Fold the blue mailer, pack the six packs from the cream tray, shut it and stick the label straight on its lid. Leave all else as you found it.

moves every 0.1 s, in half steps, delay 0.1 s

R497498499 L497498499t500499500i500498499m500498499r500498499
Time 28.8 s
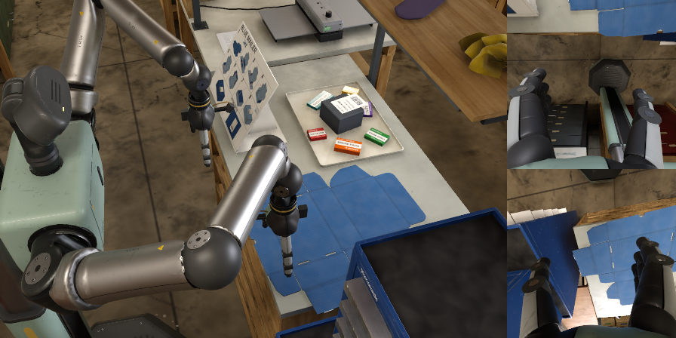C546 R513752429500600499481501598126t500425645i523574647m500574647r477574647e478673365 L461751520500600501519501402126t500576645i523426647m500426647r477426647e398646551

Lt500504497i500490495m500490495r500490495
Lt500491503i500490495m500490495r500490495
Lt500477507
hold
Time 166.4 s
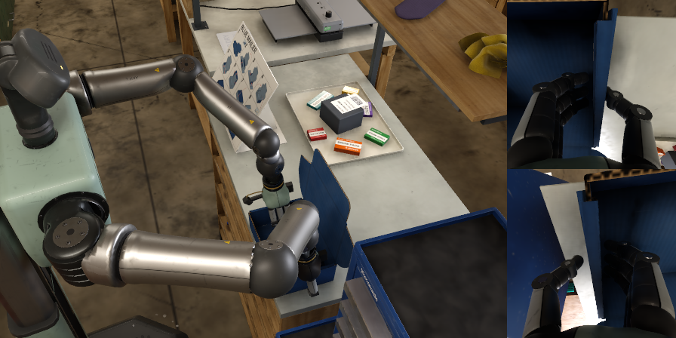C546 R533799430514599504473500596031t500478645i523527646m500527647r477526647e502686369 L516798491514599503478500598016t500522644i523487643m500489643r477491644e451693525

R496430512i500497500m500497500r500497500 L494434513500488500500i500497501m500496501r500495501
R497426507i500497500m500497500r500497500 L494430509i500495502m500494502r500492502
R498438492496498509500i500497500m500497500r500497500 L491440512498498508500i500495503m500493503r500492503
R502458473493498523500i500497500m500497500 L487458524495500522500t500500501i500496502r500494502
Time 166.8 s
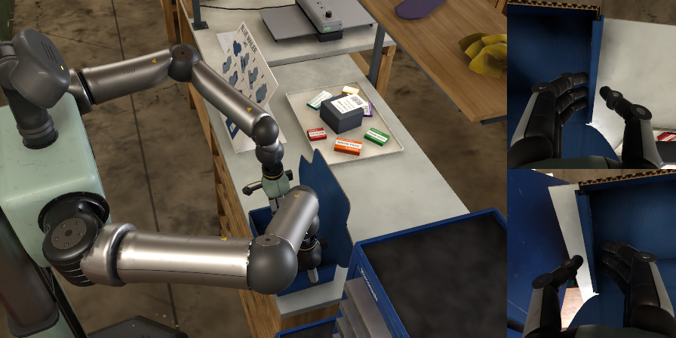C546 R533787432514599504473500596028t500478645i523524647m500524647r477522647e501680368 L516786493514599504472500596018t500522644i523485644m500486644r477487644e450685528

R504484472494500525500i500497500m500497500r500498500 L489484528494500525500m500497501
R502510487497500514500 L493512516497500514500
R498526497498500504500 L495526503i500498501r500499500
R496526500 L494524501m500499500r500499500
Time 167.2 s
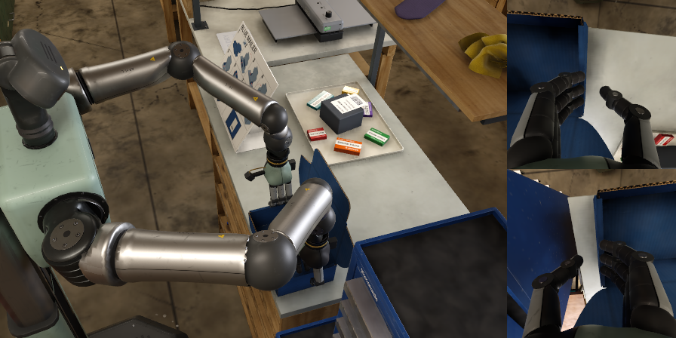C546 R534783427500600501472499596025t500478645i523520646m500520647r477520647e501678369 L514783497500600500472500596023t500522645i523482646m500481646r477481646e450684526

R496534498 L494532501r500497501
R497542495r500503501 L495540503m500497502
R499542494i500503502m500504502 L495544503i500496502r500496502
R499542491i500505503r500506503 Li500495503m500495503r500494503
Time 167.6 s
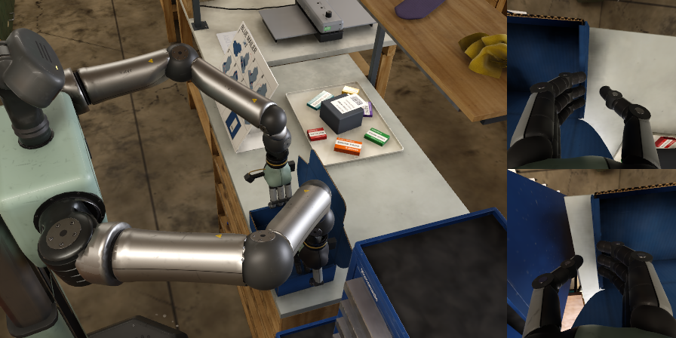C546 R533784428501600502472498596021t500478645i523516644m500516644r477516645e501680369 L514783496502600499471501596021t500522645i523483644m500483644r477484645e451685525

Ri500506504m500507504 Li500494504m500494504
Ri500507504m500508504r500508504 L494542506i500493505m500493504r500492504
Ri500508505m500509505r500509505 Li500492505m500492505
Ri500509505m500510505r500510505 Li500492505m500491505r500491504
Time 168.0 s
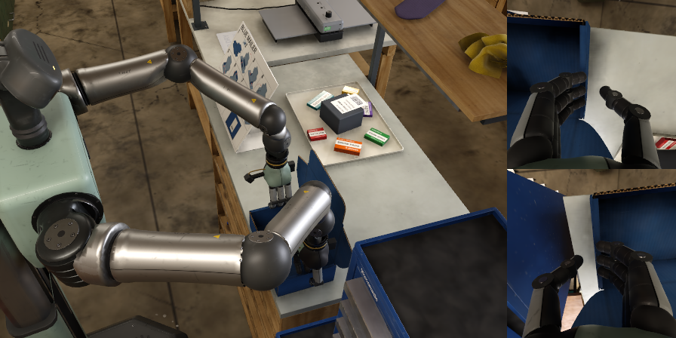C546 R533784429500600503472497596020t500478645i523516644m500516644r477515644e501680370 L514783496502600498472502596021t500522645i523484644m500484644r477484644e451686525

Ri500509506m500510505r500511505 Li500491505r500491504
Ri500510506m500511505r500511505 Lm500491505r500490504
R498526492t500498500i500514505m500515505r500515504 L493526504505502504500t500502500i500488505m500487504r500487504
R496482490t500494500i500519504m500520504r500520503 L491484505t500506500i500483504m500483504r500482503
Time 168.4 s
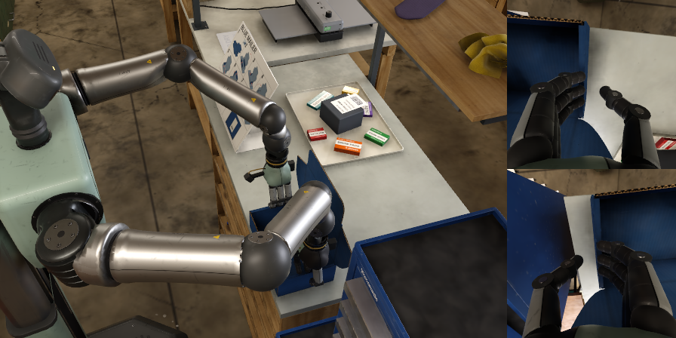C546 R533784428500600503472497596022t500478645i523517645m500517645r477517646e501680369 L514783496502600498471502596022t500522645i523482645m500482646r477482646e451686526

R489446490493496500500i500518503m500519502r500520502 L483446510505496504500t500509500i500479503m500479502r500479502e489456516
R476426487496488498500i500505499m500507499r500507500 L465422526506482499500t500511500i500484499m500486499r500484499e475436539
R452430475499482498500i500495498m500495498r500495499 L437428546507470496500t500512500i500493498m500494498r500494498e457436564
R441450468499476498500i500493497m500492498r500491498 L415448564505462497500t500513500i500497497m500497498r500497498e447456577
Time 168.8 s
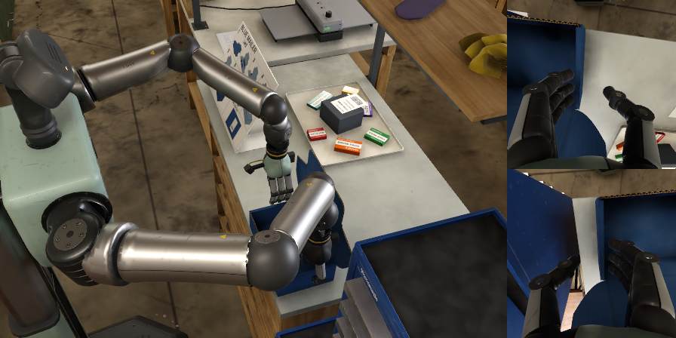C546 R533776426499600500469500595045t500473645i523534649m500535649r477536649e500674365 L511775500500600500466500594049t500529645i523462649m500463649r477462649e447678531

R442468467499472498500i500495498 L414464574503456498500t500513500i500496499m500495499r500496499e440458574
R447476464500472500500m500496499 L417474579503454498500t500513499i500492499m500492499r500492499e435464570
R449478463500470500500 L423474580505454497500t500513500i500490500m500489500r500490500e431478571
R444482462498468501500i500499500 L425474584505450497500t500512500i500490500m500490500r500490500e429476560
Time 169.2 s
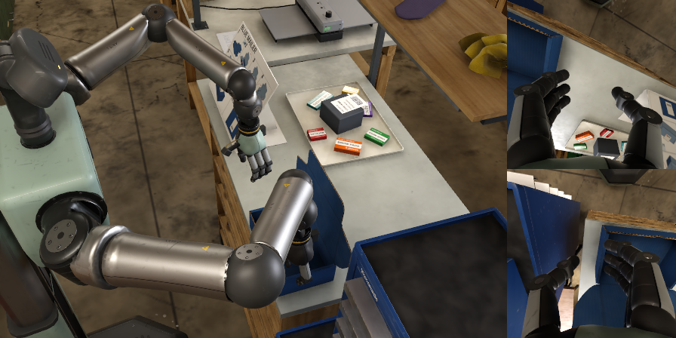C546 R520767418501600500451500587038t500472645i523527646m500528647r477527647e495669354 L493765515503600504439498579068t500543645i523457647m500457647r477457647e433667548

R437484459498464501500 L427474587505442497500t500508500e428472551
R433488456500462500500 L427476592505438497500e428480547
R434490458500460500500 L431478594507436496500e430490543
R436492457498460501500 L437480595507436496500e431482533
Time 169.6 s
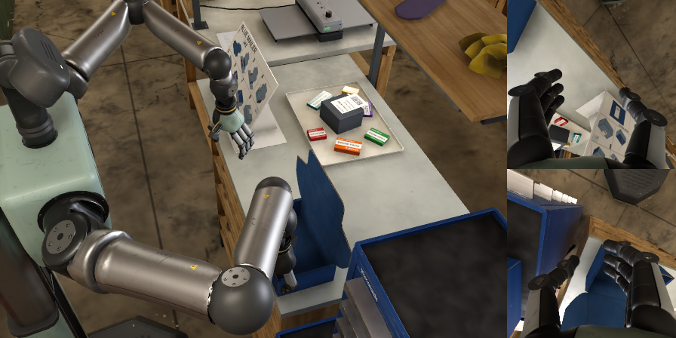C546 R508763410501600500430500571037t500472645i523527646m500526647r477527647e489668342 L477760533503600509412499547088t500553645i523448647m500448647r477448647e415662561

R447492464498466501500 L447484582505446497500e442486524
R472496482501482502500 L471490541502472499500
R491500494 L493498511503492501500
hold
